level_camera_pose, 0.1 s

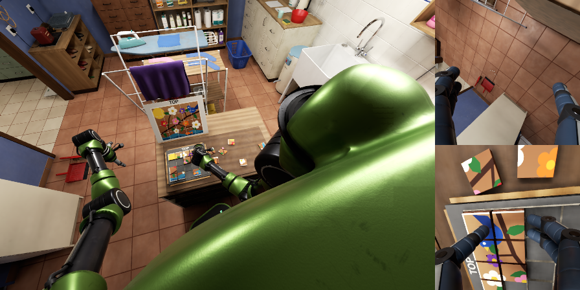R -111 930 421, 1 99 16, 23 16 -96, 53, tips 0 -35 146, 12 35 147, -12 36 147. L -591 774 358, -29 88 38, 53 48 -70, 126, tips 0 75 145, 12 -74 147, -12 -74 147. Base. Head -37 61. Camera 987, 0 88 48, 100 0 0
R472732355501599516523516404053t500500500i500500500m500500500 L352693339471588538553548430126t500500500i500500500m500500500 B500500500 E500500

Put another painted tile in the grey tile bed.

R479729354501599512521511403067t500492500i500506500m500505500 L352693339471588538552548430126
